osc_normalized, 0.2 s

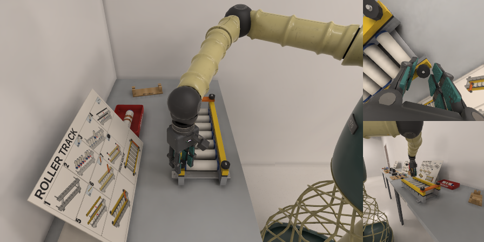R 626 131 108, 2 0 -100, 54 84 1, 37. Base. Camera 466 578 665, 26 -73 -63, -93 -36 2

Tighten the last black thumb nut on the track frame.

[0.000, 0.001, -0.002, -0.002, 0.008, 0.620, 0.33, 0.000, 0.000, 0.000]
